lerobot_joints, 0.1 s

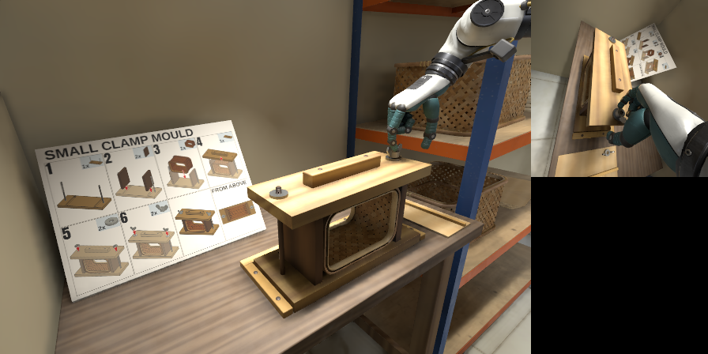R joints 3 67 94 87 -63 -34, 436 -489 219, 0 0 -100, 84 55 0, 35, tips 15 10 124, 16 77 125, 6 44 74, -10 40 66, -22 39 59. Torso joints 436. Base. Camera 415 145 379, 47 -81 -36, -87 -48 -6
{"j1.pos": 3.3, "j2.pos": 67.5, "j3.pos": 93.8, "j4.pos": 87.1, "j5.pos": -62.7, "j6.pos": -33.9, "grip.pos": 36, "thumb_x.pos": 14.7, "thumb_y.pos": 10.5, "thumb_z.pos": 124.3, "index_x.pos": 16.1, "index_y.pos": 77.2, "index_z.pos": 124.8, "middle_x.pos": 5.8, "middle_y.pos": 43.6, "middle_z.pos": 73.7, "ring_x.pos": -10.3, "ring_y.pos": 40.5, "ring_z.pos": 65.7, "little_x.pos": -21.8, "little_y.pos": 39.2, "little_z.pos": 59.3, "t1.pos": 436.0, "forward.pos": 0.0, "left.pos": 0.0, "turn_left.pos": 0.0}

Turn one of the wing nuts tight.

{"j1.pos": 12.7, "j2.pos": 61.3, "j3.pos": 85.2, "j4.pos": 83.2, "j5.pos": -70.7, "j6.pos": -39.6, "grip.pos": 39, "thumb_x.pos": 14.7, "thumb_y.pos": 10.4, "thumb_z.pos": 124.3, "index_x.pos": 15.5, "index_y.pos": 83.2, "index_z.pos": 125.9, "middle_x.pos": 5.8, "middle_y.pos": 43.9, "middle_z.pos": 73.3, "ring_x.pos": -10.3, "ring_y.pos": 40.1, "ring_z.pos": 65.8, "little_x.pos": -21.6, "little_y.pos": 39.2, "little_z.pos": 59.4, "t1.pos": 436.0, "forward.pos": 0.2, "left.pos": 0.0, "turn_left.pos": 0.0}
